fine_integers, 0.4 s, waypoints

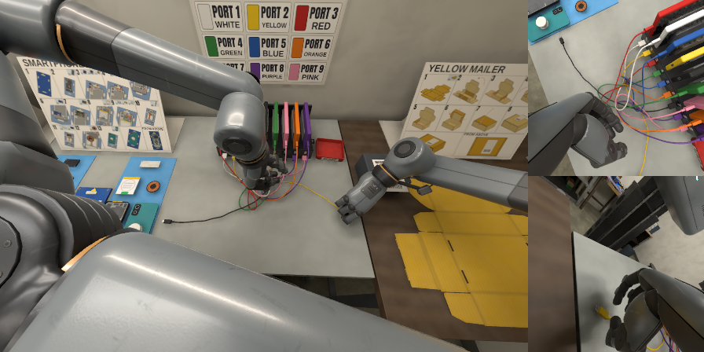R 413 -140 24, 8 23 -97, -88 47 4, 7, tips 17 30 107, 25 63 108, 6 44 75, -13 40 66. L 385 73 161, 43 -63 -64, 27 -59 76, 16, tips 17 -30 124, 25 -63 124, 6 -63 125, -13 -40 66. Base. Head 18 58. Camera 116 22 577, 51 17 -84, 31 -95 0
41288,-13963,2378,-15126,25297,2341,738,1713,2964,10748,2546,6331,10849,560,4373,7469,-1308,3995,6642,38512,7275,16105,22251,5604,3681,1605,1653,-3048,12354,2496,-6299,12448,560,-6306,12485,-1308,-3991,6646,0,0,0,3179,10054

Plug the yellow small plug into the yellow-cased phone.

41073,-14865,618,-11800,26752,2020,762,1716,2944,10755,2490,6351,10855,560,4375,7481,-1315,3995,6653,38514,7271,16102,22265,5596,3684,1588,1662,-3046,12352,2487,-6303,12446,560,-6338,12467,-1322,-4026,6628,0,0,0,3189,10052
